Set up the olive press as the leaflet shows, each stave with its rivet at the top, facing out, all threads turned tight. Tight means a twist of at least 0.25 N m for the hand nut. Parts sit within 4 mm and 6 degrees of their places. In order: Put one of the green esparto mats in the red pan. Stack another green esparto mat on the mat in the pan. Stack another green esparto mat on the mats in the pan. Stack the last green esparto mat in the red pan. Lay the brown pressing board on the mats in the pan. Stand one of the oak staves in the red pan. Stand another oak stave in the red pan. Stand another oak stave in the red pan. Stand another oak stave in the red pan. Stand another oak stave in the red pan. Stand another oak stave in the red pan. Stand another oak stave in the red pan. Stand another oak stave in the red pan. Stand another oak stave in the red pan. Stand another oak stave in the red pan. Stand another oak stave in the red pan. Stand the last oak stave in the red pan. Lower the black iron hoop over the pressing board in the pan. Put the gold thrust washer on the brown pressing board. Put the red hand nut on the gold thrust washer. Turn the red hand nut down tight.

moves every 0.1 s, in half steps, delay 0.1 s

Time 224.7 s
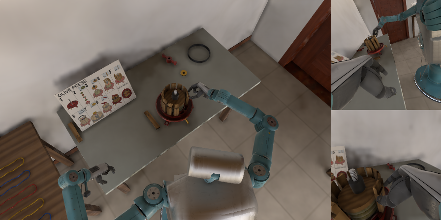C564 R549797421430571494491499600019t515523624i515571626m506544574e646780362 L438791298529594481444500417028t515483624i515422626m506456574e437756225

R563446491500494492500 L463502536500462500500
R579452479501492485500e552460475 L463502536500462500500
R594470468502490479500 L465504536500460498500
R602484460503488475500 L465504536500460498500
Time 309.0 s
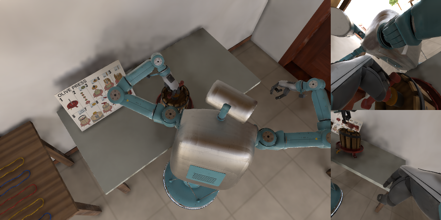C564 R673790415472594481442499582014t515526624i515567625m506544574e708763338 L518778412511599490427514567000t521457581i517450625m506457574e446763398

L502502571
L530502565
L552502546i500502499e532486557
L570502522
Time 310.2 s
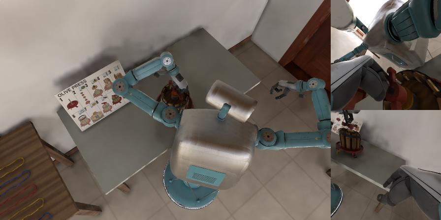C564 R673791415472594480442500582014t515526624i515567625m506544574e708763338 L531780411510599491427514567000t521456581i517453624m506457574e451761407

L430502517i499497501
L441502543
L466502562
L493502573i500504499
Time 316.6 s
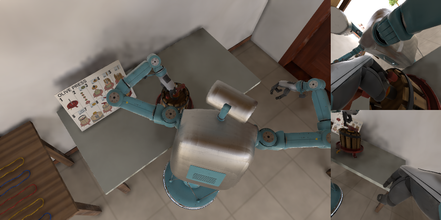C564 R674791415472594481442499582014t515526624i515567625m506544574e708763338 L516783412510599490428514567000t521456581i515437628m506457574e445763395

L493502518i504524493
L492502522i504526492
L491502526i504528491
L491502526i505530490
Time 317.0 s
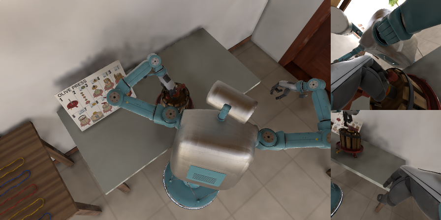C564 R674790415472594481442499582014t515526624i515567625m506544574e708763338 L515783413510599490428514568000t521456581i515436628m506457574e445763395

Li506533489
L493502524i506535488
Li507537487
Li507539486
L494502522i507541484
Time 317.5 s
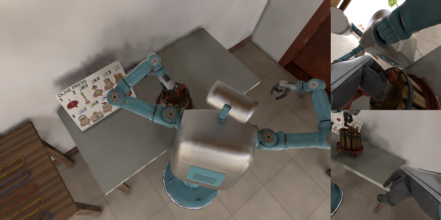C564 R674790414472594481442499582014t515526624i515567625m506544574e708763338 L515783413510599490428514568000t521456581i516434628m506457574e445763396

L497502517i508542483
L502502512i508542483
L511502502
L517500492i508538483
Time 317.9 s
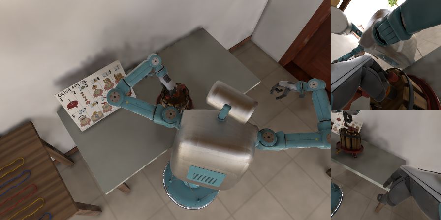C564 R674790415472594481442499582014t515526624i515567625m506544574e708763338 L517783412510599490428514568000t521456581i516442627m506457574e445763396

L514488491i508533483
L512472491i507530483
L513450501
L516436517i506523485
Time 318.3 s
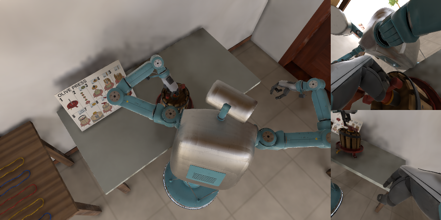C564 R673790415472594481442500582014t515526624i515567625m506544574e708763338 L520780409510599491427514567000t521457581i520465619m506457574e446762399

L534438538i499497502
Re502500500 L553444558i498488506e552466581
L553450579i498487506e557460580
L539452590i499492503
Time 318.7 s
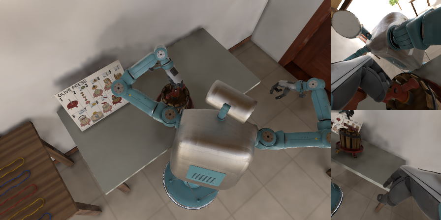C564 R673790415472594480442500582014t515526624i515567625m506544574e708763338 L526768416510599490427514567000t521458581i519460621m506457574e453758410

L516460597i499498501
L492470600i499498501
L460482594
L437494580
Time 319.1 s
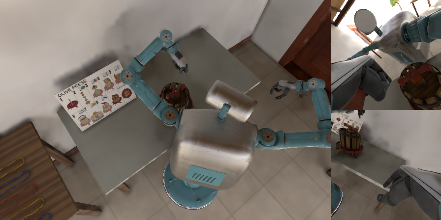C564 R673790415472594481442500582014t515526624i515567625m506544574e708763338 L530759436510599490427514567000t521456581i517453624m506457574e464752423

L429504553
L432510528e480494482
Re500500502 L434512516e472474465
L433514504e468464454
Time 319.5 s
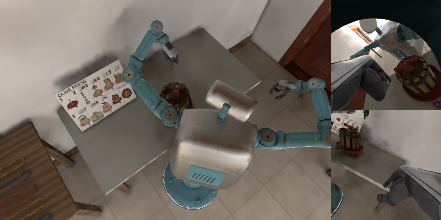C564 R673791415472594481442500582014t515526624i515567625m506544574e708763338 L517759448511599490427515567000t521456581i517453624m506457574e465752423

L433520491e465470450
L431522484e464474442
L436520478e468476445
L446518474e473480450
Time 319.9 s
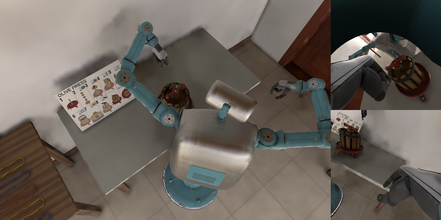C564 R673790415472594481442500582014t515526624i515567625m506544574e708764338 L501763447511599491427514567000t521456581i517453624m506457574e456745409

L463514481e482488465
L484508491
hold
hold
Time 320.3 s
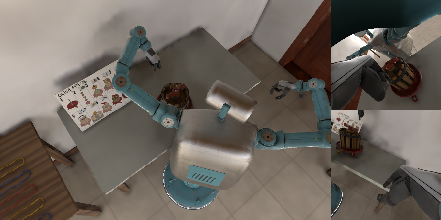C564 R673790415472594481442500582014t515526624i515567625m506544574e708763338 L495766443511599491427514567000t521456581i517453624m506457574e453743405

hold
Lt500499502i499495501m500500501
Lt499502520i499485504m500499513
Lt496521539i499461504m499483536
Lt494545539i501451501m498453547
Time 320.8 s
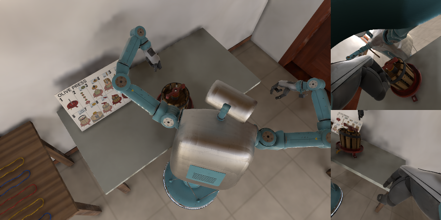C564 R673791415472594481442500582014t515526624i515567625m506544574e708763338 L495766443510599490427514567000t520456593i516445627m506457583e453743405

Lt496548522i504459496m499442534
Lt499534505i503480497m500455513
Lt500518498i503487497m500480501
Lm500492499
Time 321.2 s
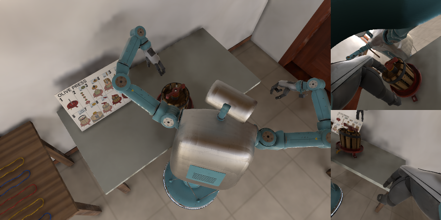C564 R673790415472594481442500582014t515526624i515567625m506544574e708763338 L495766443510599490427514567095t516509624i520400626m504397625e453743405

hold
Lm500498500
hold
hold
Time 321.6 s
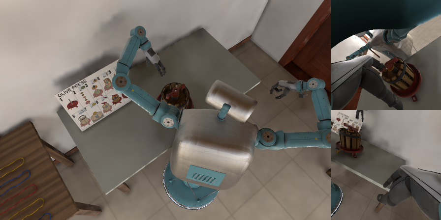C564 R673790415472594481442500582014t515526624i515567625m506544574e708763338 L495766443510599490427514567096t515512623i521396625m504394625e453743405

hold
hold
hold
hold
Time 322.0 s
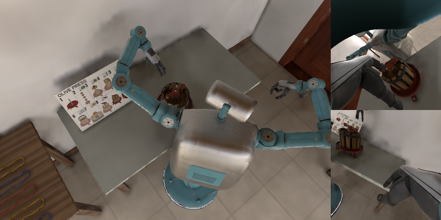C564 R673790415472594481442500582014t515526624i515567625m506544574e708763338 L495766443510599490427514567096t515512623i521396625m504394625e453743405

done
